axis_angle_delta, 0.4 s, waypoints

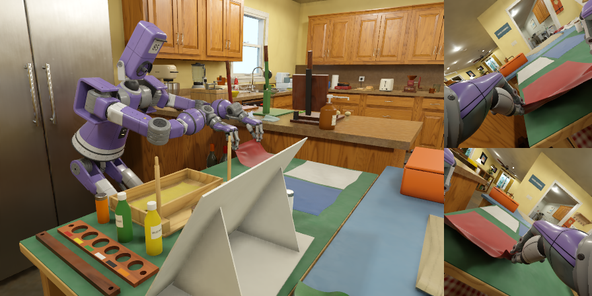R 632 83 69, 36 -10 -93, 90 -24 37, 0, tips 15 39 126, 25 49 125, 8 50 127, -10 43 56. L 685 283 69, 36 -10 -93, -90 24 -37, 0, tips 15 -40 126, 25 -48 125, 8 -49 127, -10 -42 56. Base. Camera 1106 -1174 424, -38 89 -26, 92 40 1

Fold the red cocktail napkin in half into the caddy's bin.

right position: 1.9 -0.5 2.4; rotation: -0.12 -0.99 -0.01 2.0; thumb: 0.1 1.8 -0.6; index: -0.3 -0.8 -0.3; middle: -0.2 -0.9 -0.4; ring: 0.0 -0.1 0.1
left position: 1.8 -0.5 2.4; rotation: -0.13 -0.99 -0.04 2.0; thumb: 0.1 -1.6 -0.5; index: -0.3 0.7 -0.3; middle: -0.2 0.8 -0.5; ring: 0.0 -0.1 0.0
base: 0.0 0.0 0.0
